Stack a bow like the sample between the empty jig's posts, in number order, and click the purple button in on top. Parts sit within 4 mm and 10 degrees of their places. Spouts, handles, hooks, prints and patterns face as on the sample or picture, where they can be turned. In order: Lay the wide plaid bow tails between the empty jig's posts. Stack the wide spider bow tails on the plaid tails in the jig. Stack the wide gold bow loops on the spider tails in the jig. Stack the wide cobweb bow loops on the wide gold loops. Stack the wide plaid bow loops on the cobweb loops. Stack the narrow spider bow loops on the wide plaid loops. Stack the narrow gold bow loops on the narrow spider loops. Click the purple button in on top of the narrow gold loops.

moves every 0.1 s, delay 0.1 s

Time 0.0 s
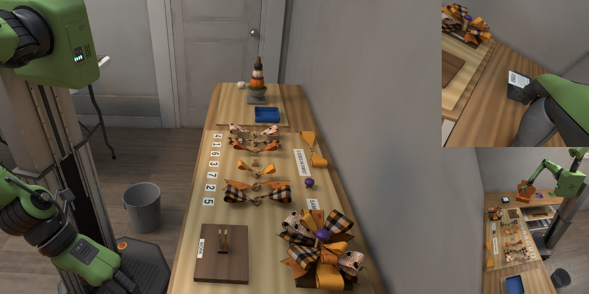C533 R442638343500600500596500471096t515488623i521606624m504606625r487607622e375531351

hold
Rm500498500
Ri498500500m500481499r500489501
Ri496500500m500456485r500458494
Ri495500500m502445462r502437467
Rm502458456r503449447
Ri498500500m502482468r502477457
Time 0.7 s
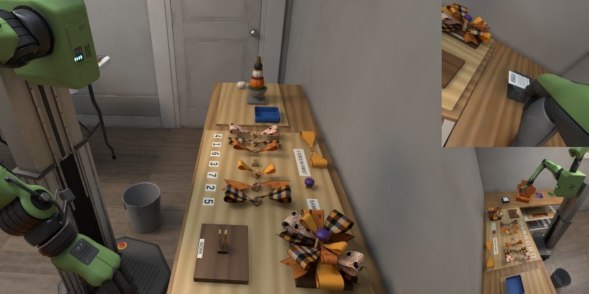C533 R442638343500600500596500471072t515488623i516604624m506545585r490540581e375531351

Rr501496479
Rm500499494r500499493
Rt500501500i500499500m500500496r500500495
R500499500499500499500t500509501i500491501
R500497501498500497500t500513501i500488501
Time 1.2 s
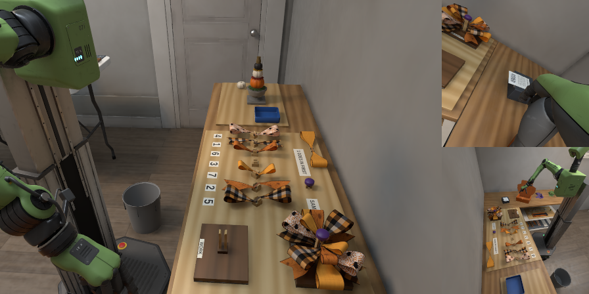C533 R442638343500600499596499471067t515490624i516602625m506544575r490540567e375531351

R500495501495501495500t500514499i499485495
R499493502492503495500t500512493i500486489
R499492502491504496500t500513486i501486483
R500492502490505497500t500511485i501489488
R500494502t501512489i501490494
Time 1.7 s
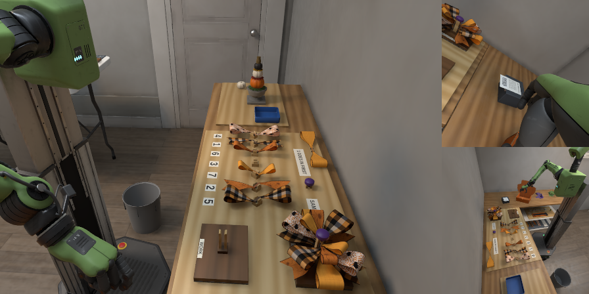C533 R442634343507599484593488466031t516514610i516576608m506544575r490540567e366535351

R500500501499500500500t502512494i501490498
Ri500494500
Rt500503499i500496500
hold
hold
Rt500502500
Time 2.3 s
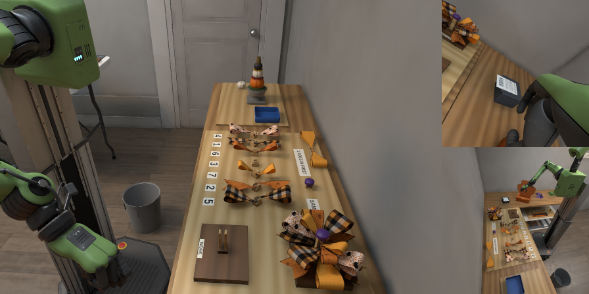C533 R442634343507599485594488467018t516523606i517568608m506544574r490540567e366536351

Rt500499500i500499499 B500500503
Rt500504499i501494498m500500498r500500498 B500500510
Rt501502500i500499500m501500500r500500499 B500500520
Rt501505499i501496499m500500499r500500499 B500500531
Rt501500501i500503501m500500501r500500501 B500500542
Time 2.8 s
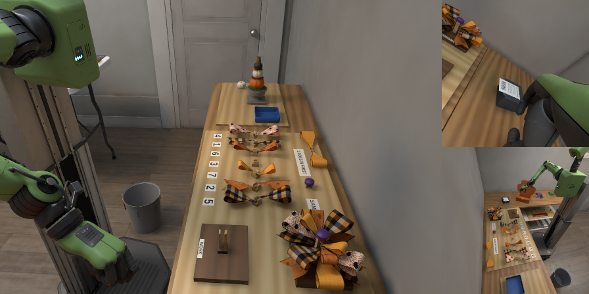C533 R449634347508599486595488471013t517527606i518565607m507544574r490540565e372536351

R502500501500500500500 B500500551
B500500559
B500500566
R500499501 B500500572
B500500577
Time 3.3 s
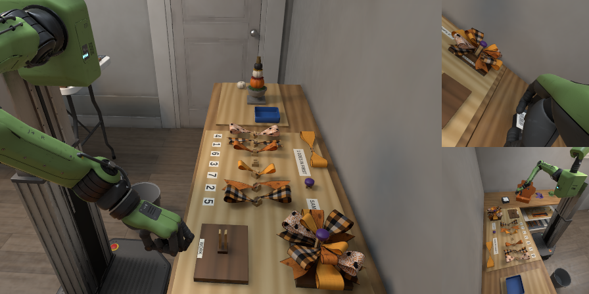C533 R479634370511599488599488495014t518526607i518568608m506544574r490540566e400536354

B500500581
B500500584
R500500501 B500500585
B500500585
B500500584
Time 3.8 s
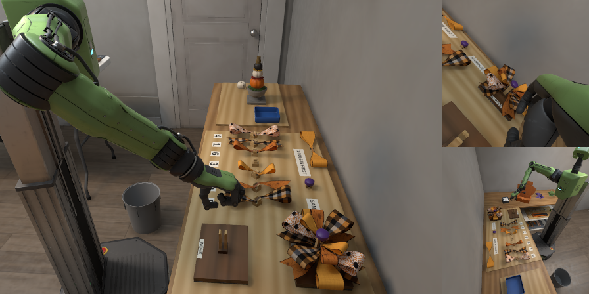C533 R505634404514599492597488522014t518526607i518568608m506544574r490540566e436535369

B500500581
B500500577
B500500571
B500500564
B500500557
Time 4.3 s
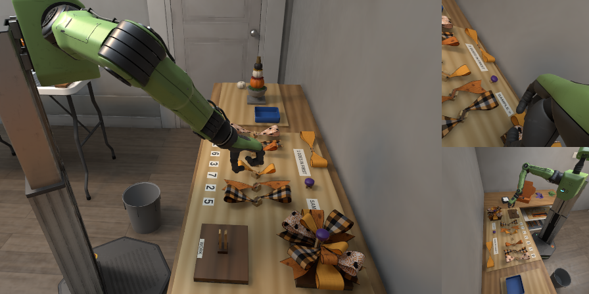C533 R521634442516599495588488547014t518526607i518568608m506544574r490540566e464535391

B500500549
B500500539
R500500499 B500500529
B500500518
B500500509
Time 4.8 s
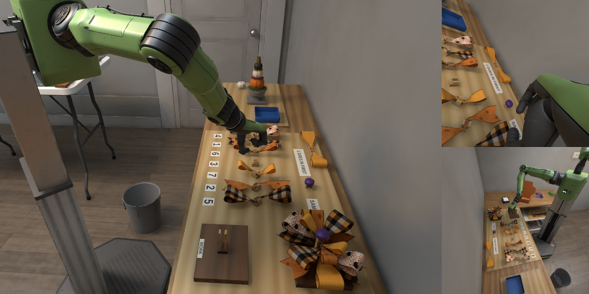C533 R524634462516599497581488558014t518526607i518568608m506544574r490540566e475536403

R499500499 B502500508
B505500517
B509500532
B512501546
R502500504 B516501558
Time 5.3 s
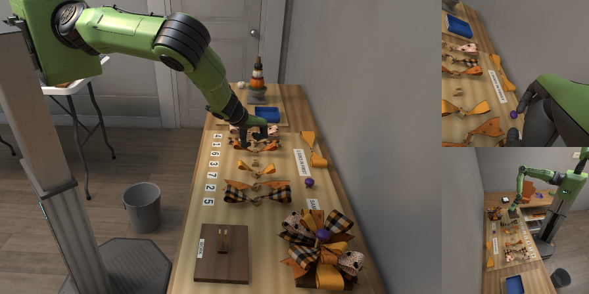C533 R527634476516599499576488564014t518526607i518568608m506544574r490540566e483536414

B519501567
B521501573
R499500501 B521502578
B521502580
B521502578
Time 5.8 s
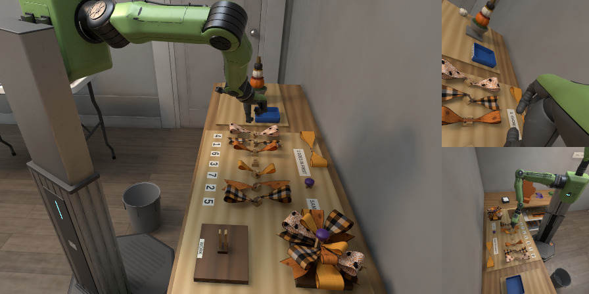C533 R531634526516599503556488582014t518526607i518568608m506544574r490540566e504536454

B520502572
B519501565
B516501556
B513501546
B509501534
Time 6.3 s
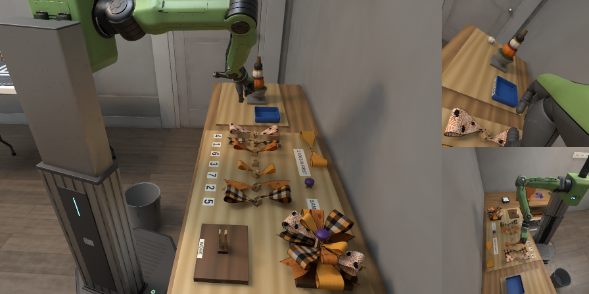C533 R522634570515599507535489593014t518526607i518568608m506544574r490540566e513535491

R500499498 B505500519
hold
R501500497
hold
hold
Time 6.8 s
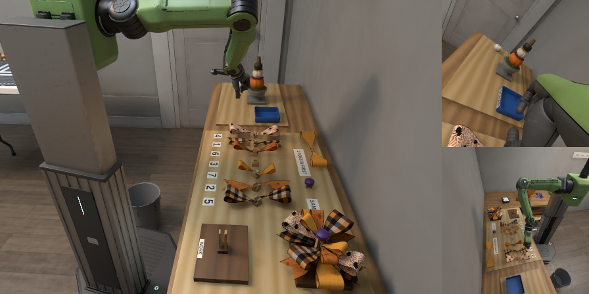C533 R521634572515599507533488594014t518526607i518568608m506544574r490540566e514536496

hold
hold
R500505500e500505500
R500512499e500513500
R500520500e500519500
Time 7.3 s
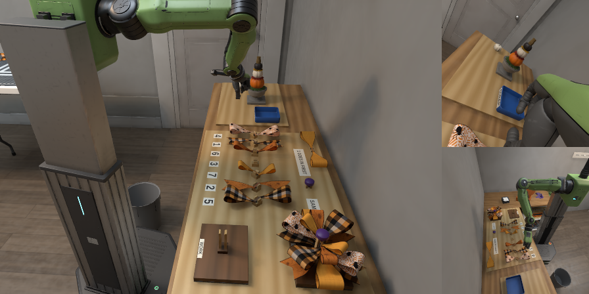C533 R521638572515599507533488594014t518526607i518568608m506544574r490540566e514538496

R500523501e500522501
R500520501e500520501
R499512501e500512501
hold
hold
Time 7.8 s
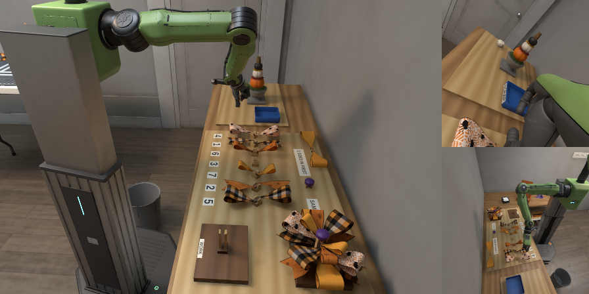C533 R521644573515599507533488594014t518526607i518568608m506544574r490540566e514546496

hold
hold
R501500500500501500500
R505498499502505500500
R510496499505509500500
R513495497507513500500
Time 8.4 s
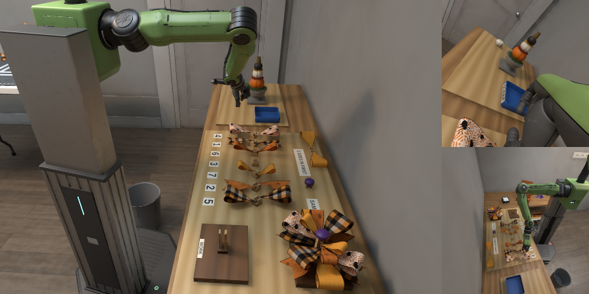C533 R522644573515599508537486592014t518526607i518568608m506544574r490540566e513548494

R515495496508515500500
R515495496508517500500
R514495495508517500500
R513496495508517501500
R512497494509518501500
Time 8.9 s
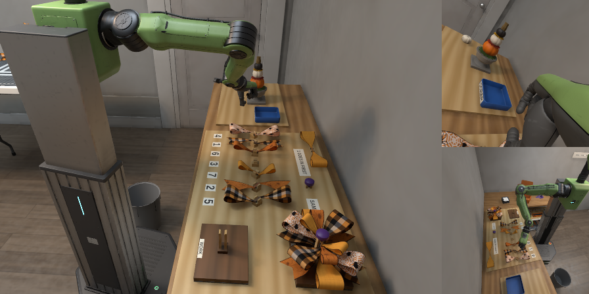C533 R530641571518597517561475575014t518526607i518568608m506544574r490540566e511557484

R511497494509518501500
R510499493508518502500
R509500493508517503500
R508501494508518503500
R507501494508518503500
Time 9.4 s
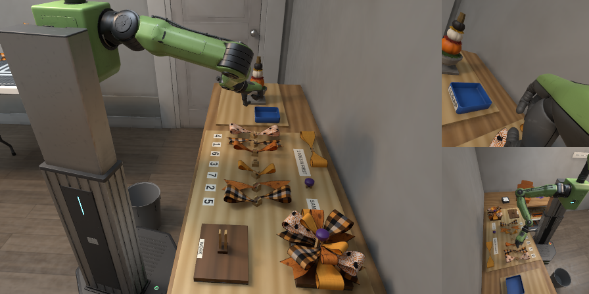C533 R536641567522594526584468545014t518526607i518568608m506544574r490540566e507570477

R506502493508518503500
R505502493507517504500
R503504494507518504500
R502504495507518504500
R501505495507518505500
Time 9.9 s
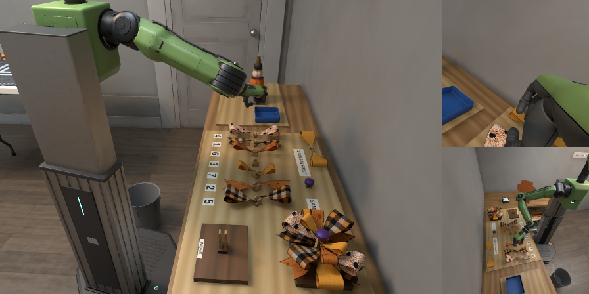C533 R538642564524592531594470515014t518526607i518568608m506544574r490540566e501585475

R500505495507517505500
R499506495507517505500
R498506495507517506500
R497507496507518506500
R497507497506518506500
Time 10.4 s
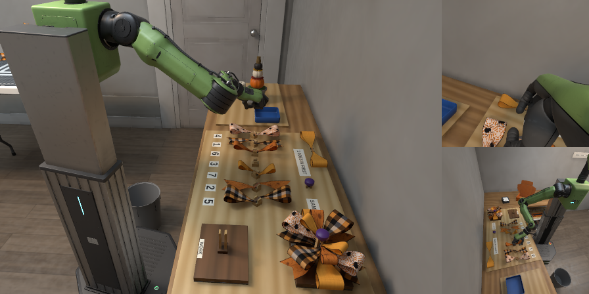C533 R538646562526590535596481478014t518526607i518568608m506544574r490540566e495597477

R496508497506518506500
R496508497506517506500
R496508498506518506500
R495507498505518506500
R495507498505518505500
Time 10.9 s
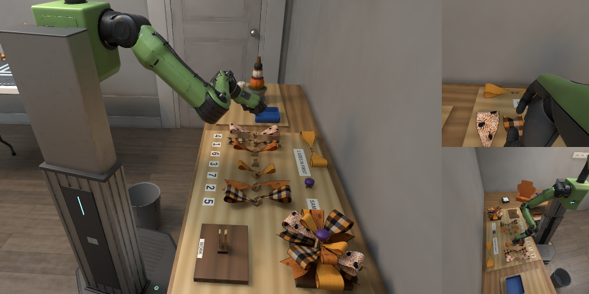C533 R536650561528589536587493450014t518526607i518568608m506544574r490540566e489608483

R496507498505518505500
R497507498504518505500
R497508497504519505500
R497508497503519504500
R498508497503519504500
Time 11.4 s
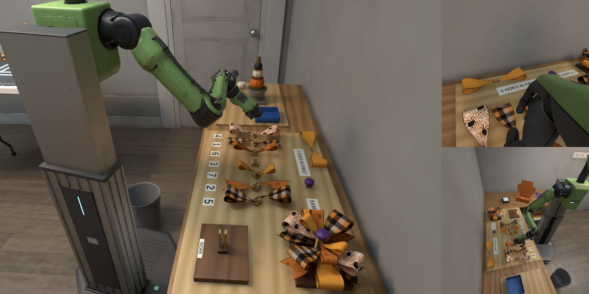C533 R534654559532589533563506423014t518526607i518568608m506544574r490540566e484614492

R498508498502519504500
R497509498501519504500
R497511499499519505500
R497515500498518506500
R497519501496517508500
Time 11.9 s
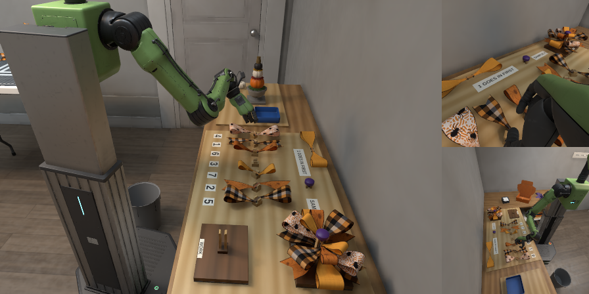C533 R533659558534591524536510407014t518526607i518568608m506544574r490540566e481618504

R498524501494515510500
R498528502493513511500
R499529503493511512500
R500528503494509512500
R499525502494508511500
